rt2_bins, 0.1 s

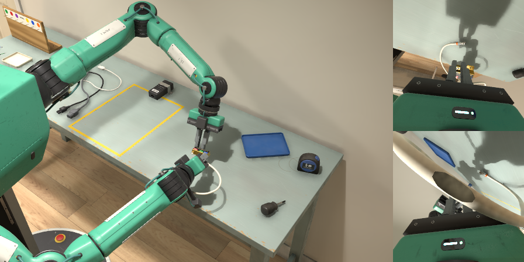R 551 368 912, -3 95 -32, -64 -26 -73, 17. L 513 428 896, -2 -42 -91, 100 2 -4, 11. Camera 991 -479 1836, -36 67 -65, 88 47 -1

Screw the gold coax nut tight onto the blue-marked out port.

0 128 128 128 128 128 128 216 128 128 128 128 128 128 254
